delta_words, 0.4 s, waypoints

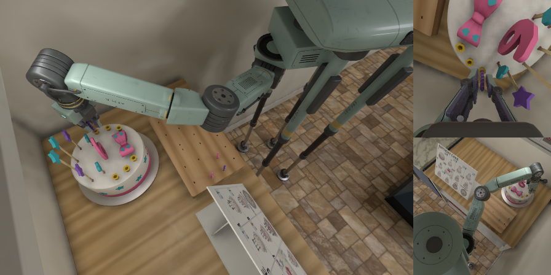R -356 558 341, -18 98 9, -47 0 -88, 16. Base. Camera 1591, 1 88 47, 100 -1 0

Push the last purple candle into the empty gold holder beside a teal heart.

R right 14 up 6 near 2 tipaway 0 open 2 B500500500
